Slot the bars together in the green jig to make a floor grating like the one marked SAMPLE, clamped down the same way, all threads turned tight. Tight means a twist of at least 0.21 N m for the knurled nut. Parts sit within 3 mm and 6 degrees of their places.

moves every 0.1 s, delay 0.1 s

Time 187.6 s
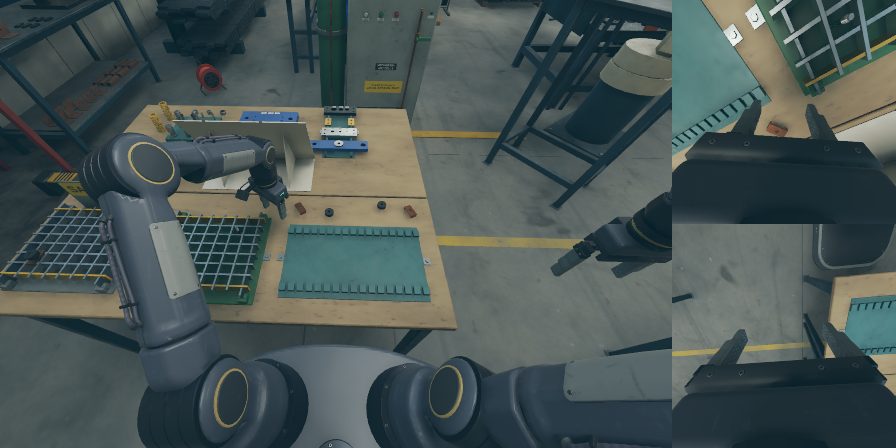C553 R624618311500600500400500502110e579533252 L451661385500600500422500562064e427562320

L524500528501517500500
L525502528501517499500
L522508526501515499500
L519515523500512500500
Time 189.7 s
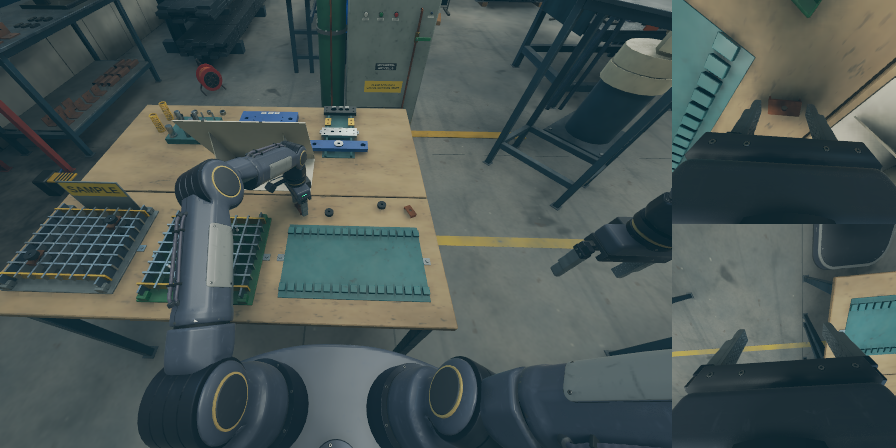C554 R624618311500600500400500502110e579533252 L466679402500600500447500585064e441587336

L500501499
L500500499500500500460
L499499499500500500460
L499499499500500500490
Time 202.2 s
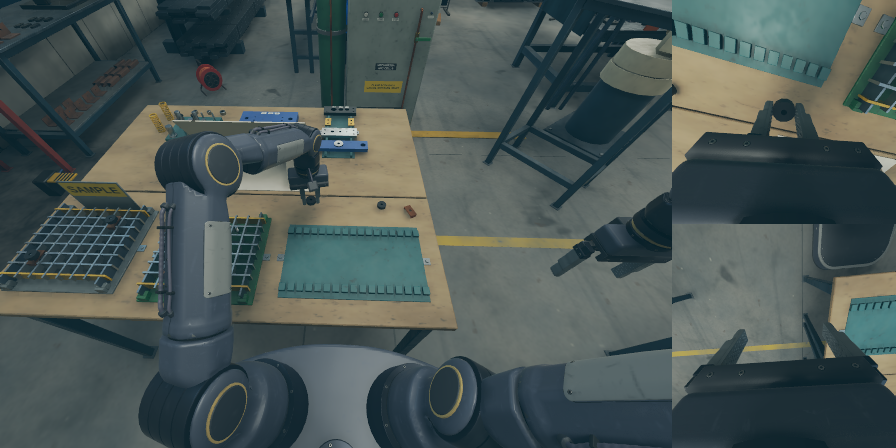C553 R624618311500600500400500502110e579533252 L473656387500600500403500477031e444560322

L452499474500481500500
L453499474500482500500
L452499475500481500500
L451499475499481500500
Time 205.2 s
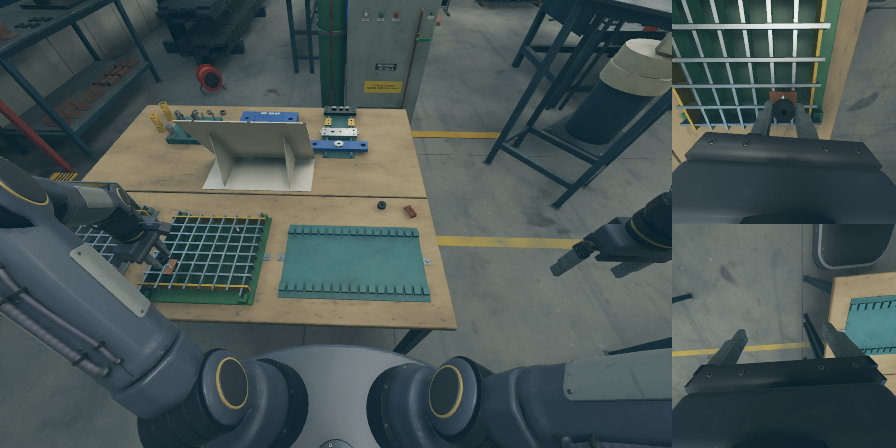C553 R624618311500600500400500502110e580533252 L380658338499600500489500401031e412546290

L500499499500480500500
L500499499500460500500
L500499499500454500500
L500500499501452500500e506500505
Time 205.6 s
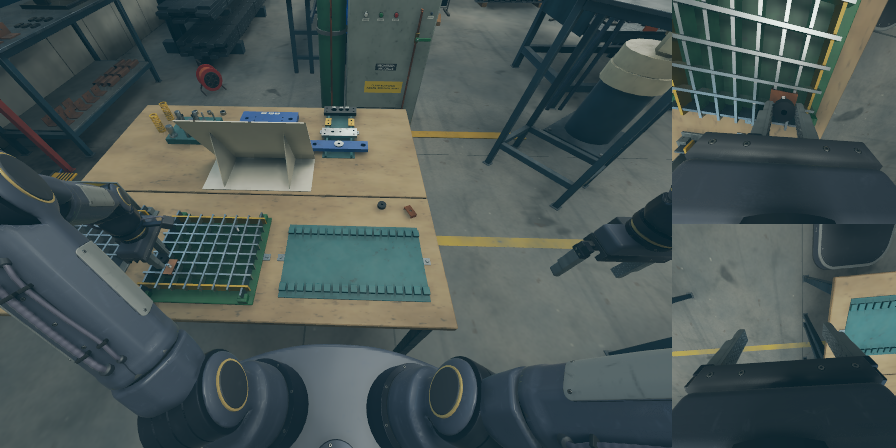C553 R624618311500600500400500502110e580533252 L380658338499600499517499401031e413546292

L500500499501452500500
L500499499500453500500
L500499499500452500500
L500499499500456500500
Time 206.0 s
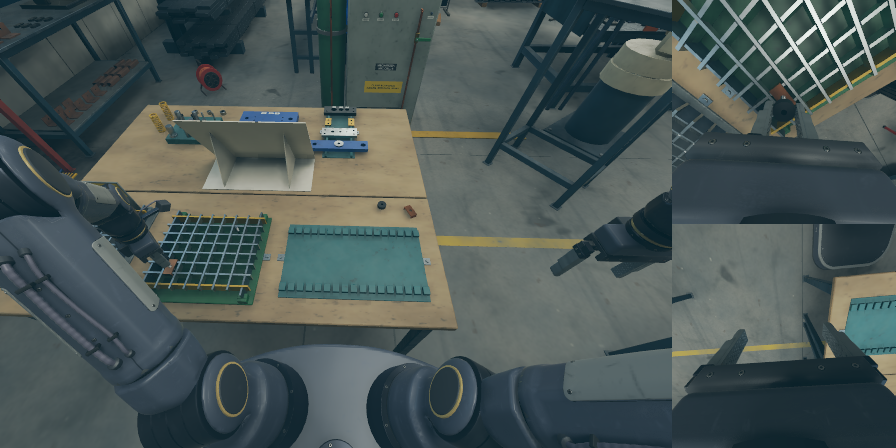C553 R624618311500600500400500502110e580533252 L380658338500600500577500436031e417545295

L500500499500473500500
L500499500500490500500
L500499499
hold
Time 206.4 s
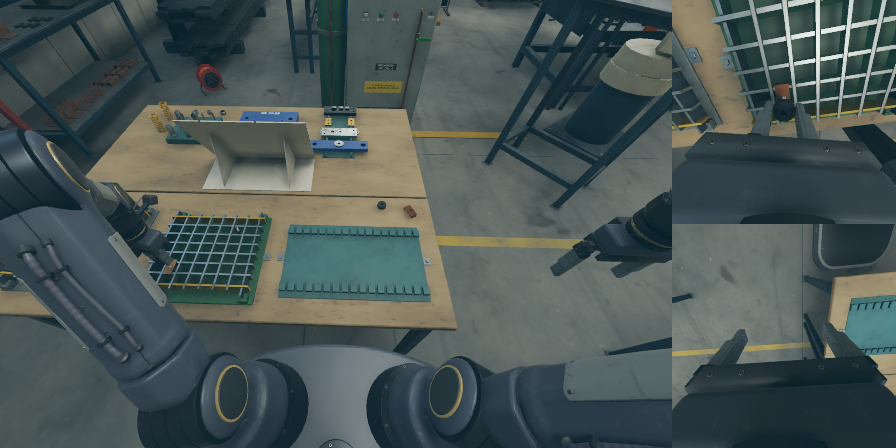C553 R624618311500600500400500502110e580533252 L380658338500600499597500475031e419545297

hold
hold
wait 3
L500505500
L500511500
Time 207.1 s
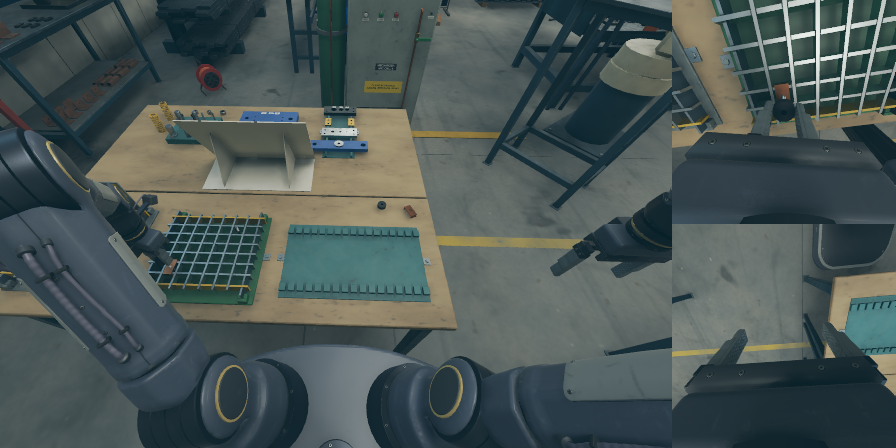C553 R624618311500600500400500502110e580533252 L380659338500600499597500474031e419546297

L500512499
L500510499
L500509499
L500509499
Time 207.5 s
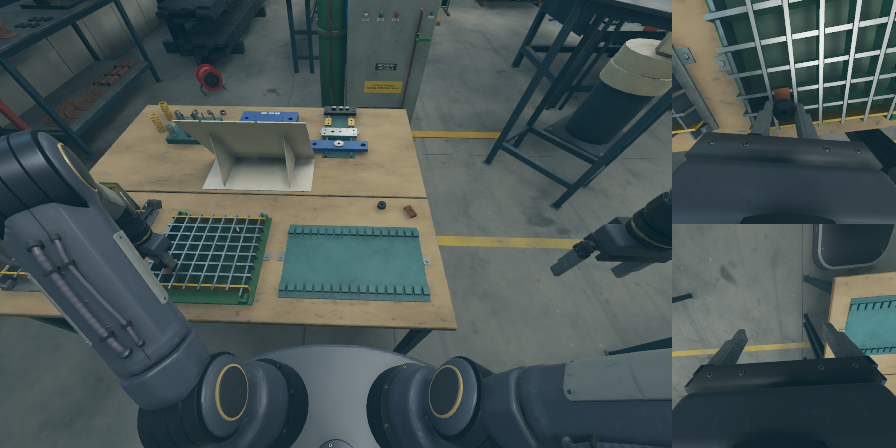C553 R624618311500600500400500502110e580533252 L380664338500600499597500474031e418548300

L500505499
hold
L500501500
hold
L500501500501503500500
L500501500501522500500
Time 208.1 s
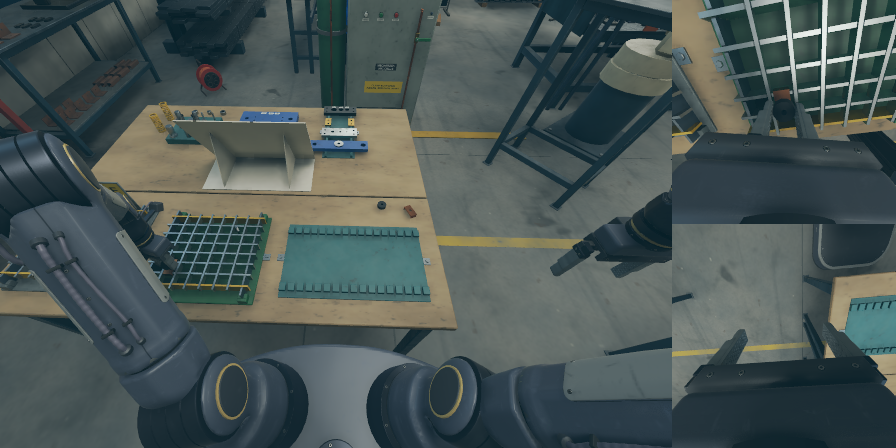C553 R624618311500600500400500502110e579533252 L380665338500600499597500474031e417549301

L500501500501542500500
L500501500501551500500
L500501500501554500500
L500501500501555500500
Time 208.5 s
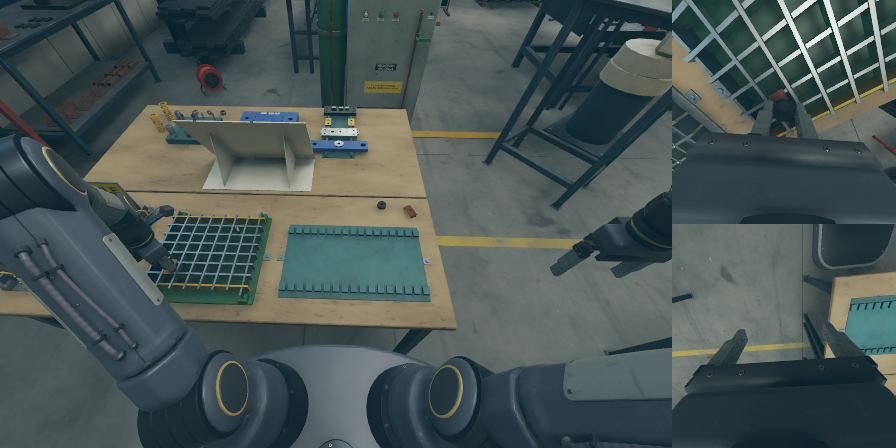C553 R624618311500600500400500502110e579533252 L380665338500600500565500424031e413549297

L500501500501554500500
L500501500501554500500
L500501500501555500500
L500501500501555500500e486503489
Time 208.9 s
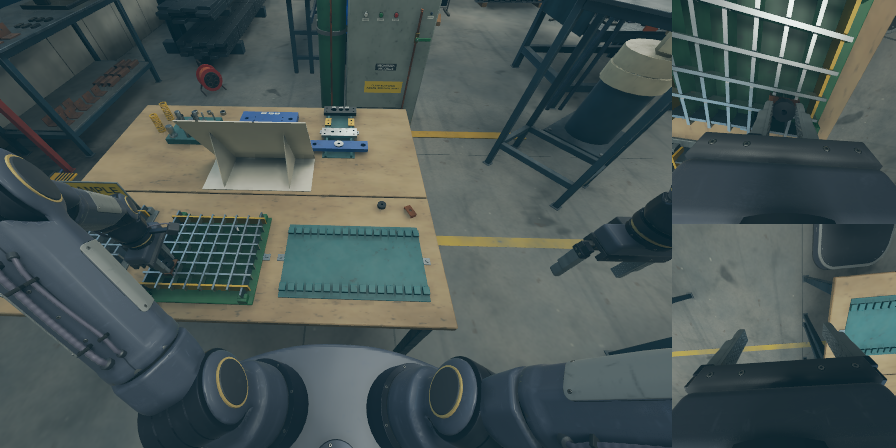C553 R624618311500600500400500502110e580533252 L380665338500600500490500400031e408549293

L500501500501554500500
L500501500501555500500
L500501501501553500500
L500501501501554500500
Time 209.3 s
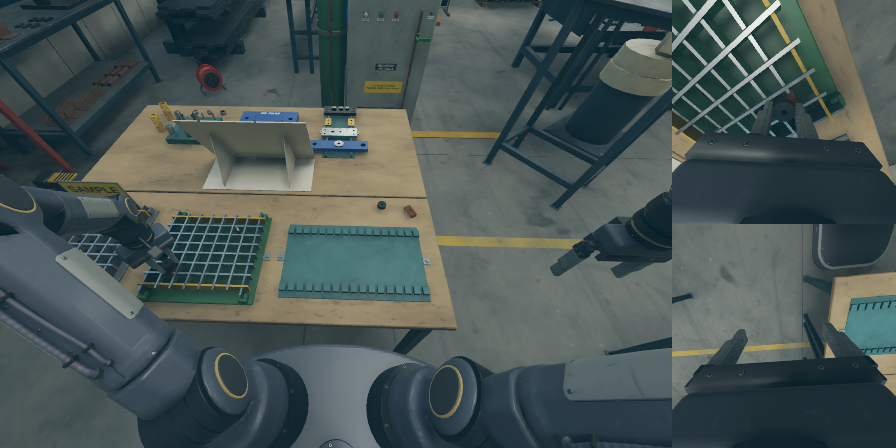C553 R624618311500600500400500502110e580533252 L380665338500600500422500438031e404550289

L500501501501554500500
L500501501501554500500
L500501501501554500500
L500501501500554500500
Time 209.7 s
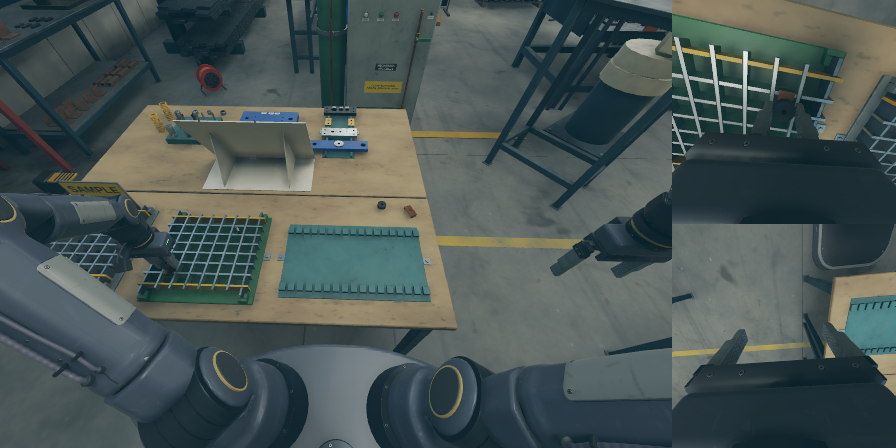C553 R624618311500600500400500502110e580533252 L380665338500600500401500512031e400551286

L500501501500554499500
L501501501501555499500
L501501501501554500500
L501501500501554500500
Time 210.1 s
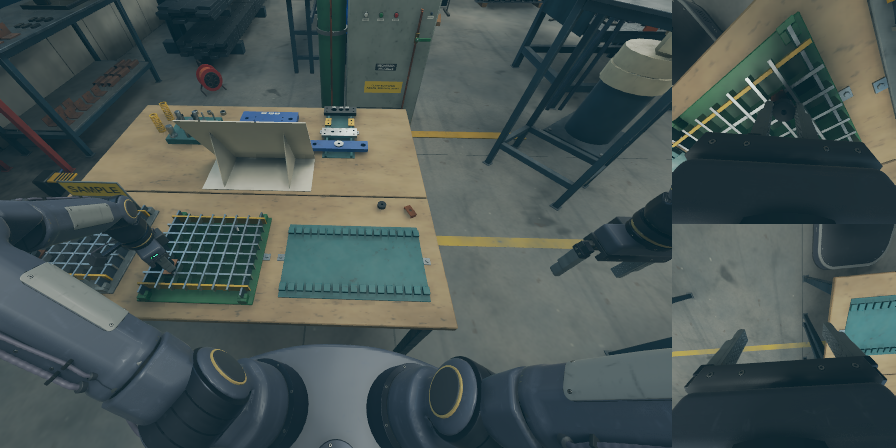C553 R624618311500600500400500502110e580533252 L380665338500600500432500573031e397553284

L501501500501555500500e488508492
L501501500500555500500
L501501500500555500500
L501501500501554500500
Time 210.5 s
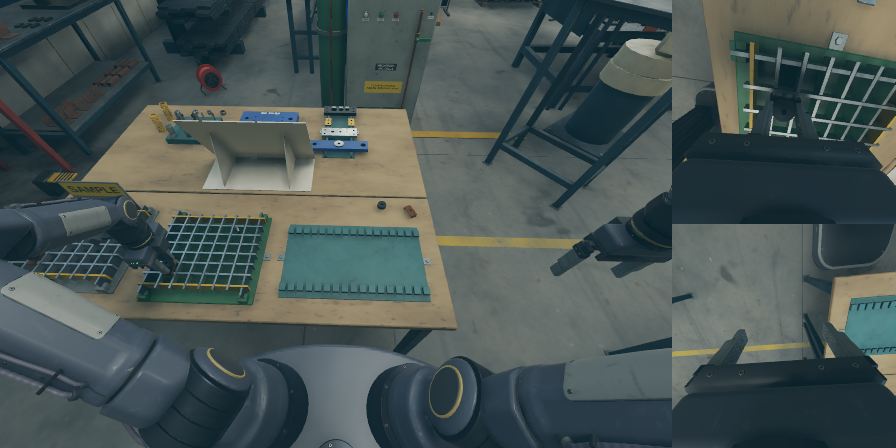C553 R624618311500600500400500502110e580533252 L380665338500600500515500599031e392556280

L501501500500554500500
L501501500500554500500
L501501500501551499500
L501501500500533499500
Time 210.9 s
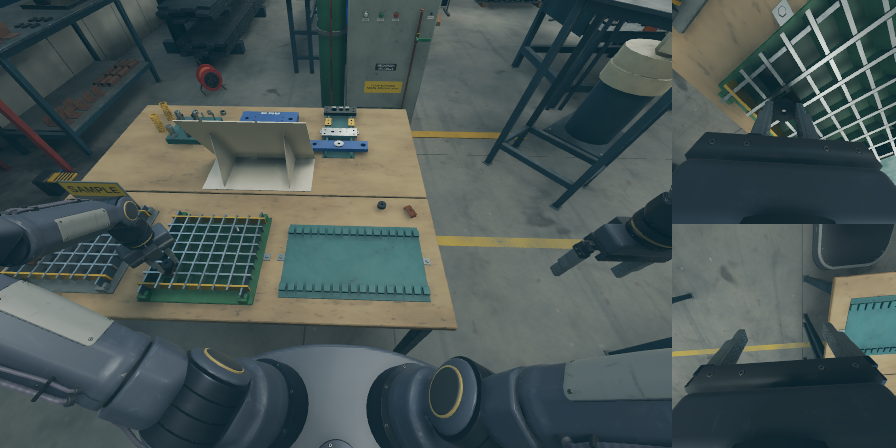C553 R624618311500600500400500502110e580533252 L380665338500600500580500559031e389558277

hold
hold
hold
L500501500500500500510
hold
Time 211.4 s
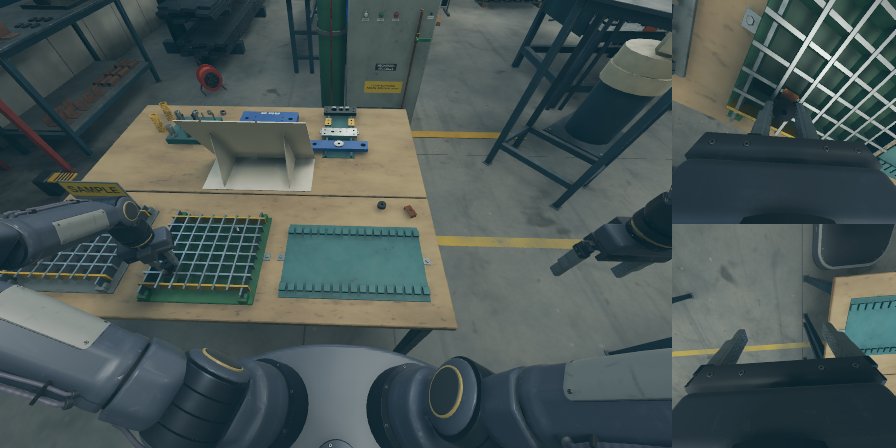C553 R624618311500600500400500502110e580533252 L380665338500600499590500543031e389559277

hold
hold
L500499499501489500500
L501499499500468500500
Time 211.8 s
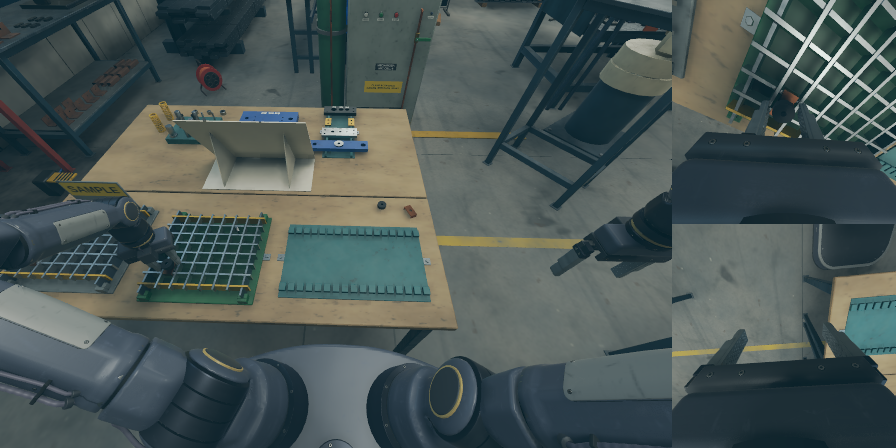C553 R624618311500600500400500502110e580533252 L380666338500600500590500544041e389559277

L501499499500453500500
L500499499500448500500
L500499499500447500500
L500498499500447500500e506495504
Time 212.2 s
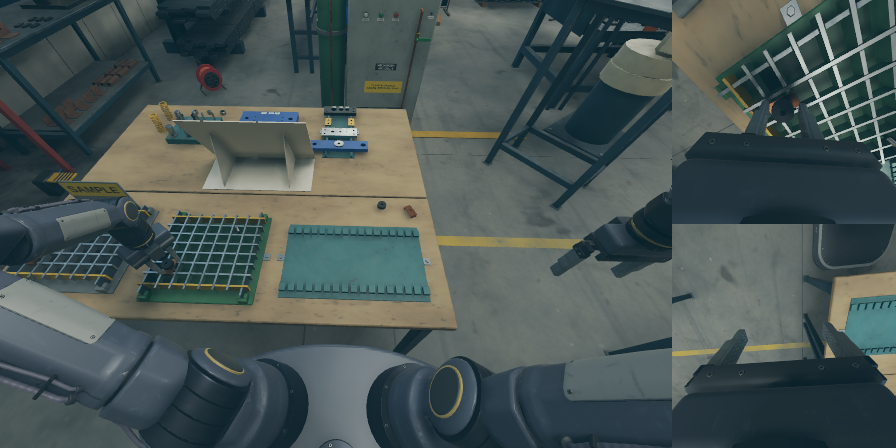C553 R624618311500600500400500502110e580533252 L380666338501600500542500591041e392556280

L500499499500447500500
L500500499500448500500
L501499499500447500500
L500499499500448500500
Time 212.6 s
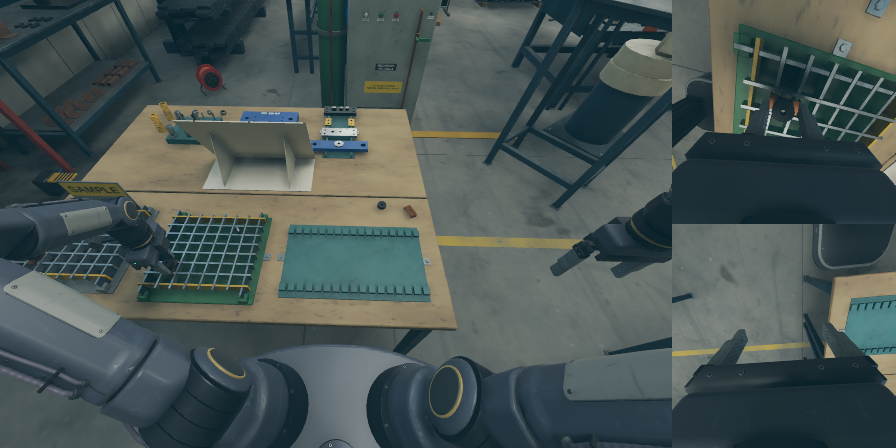C553 R624618311500600500400500502110e580533252 L380666338500600500464500593041e395554282

L500499499500448500500
L500499499500447500500
L500499499500447500500
L500499499500447500500
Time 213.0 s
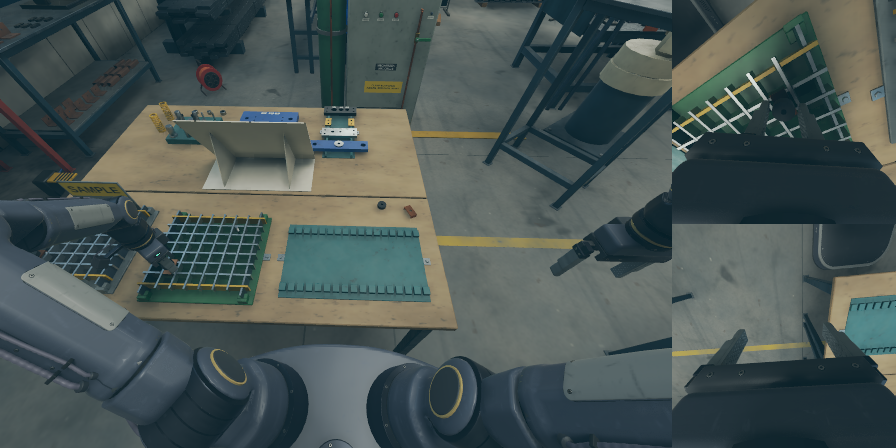C553 R624618311500600500400500502110e580533252 L380666338500600501413500550041e398552285

L500499499500447500500
L501499499500448500500
L500499499500447499500
L500499499500448499500
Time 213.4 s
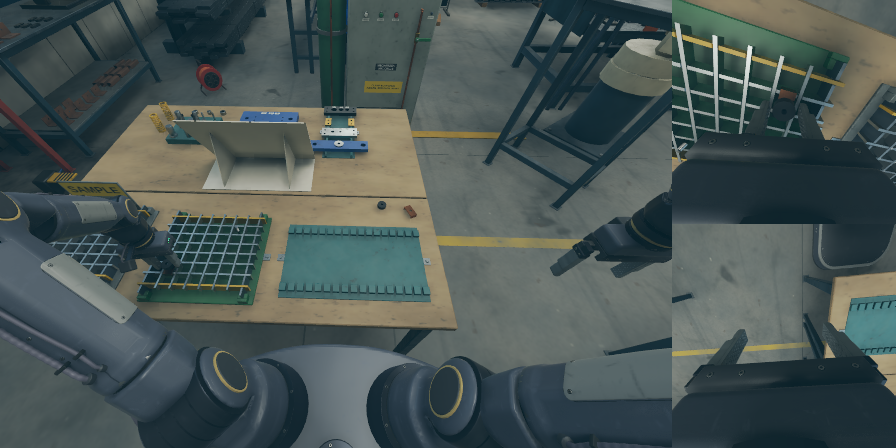C553 R624618311500600500400500502110e580533252 L380666338500600501406500465041e403550289

L500500499500448500500e507499506
L501500499500447500500
L500499499500448500500
L500499499500448500500
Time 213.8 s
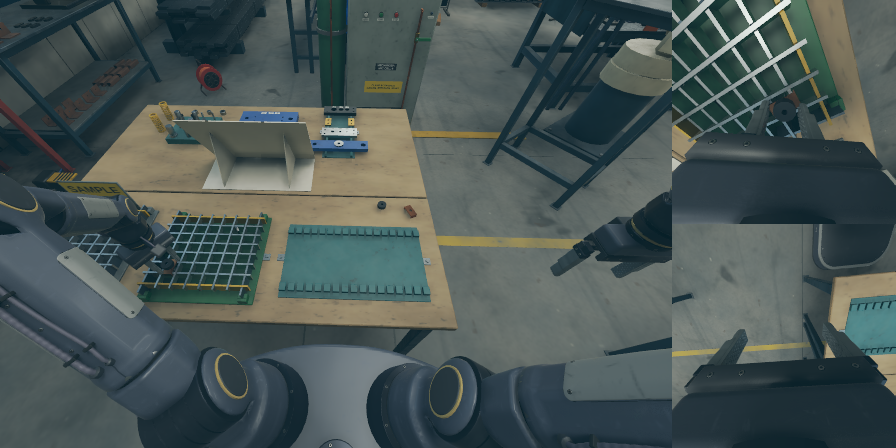C553 R624618311500600500400500502110e580533252 L380666338500600500460500408041e407549292

L500499499500449500500
L500499499500448500500
L500499500500447500500
L500499500500447500500
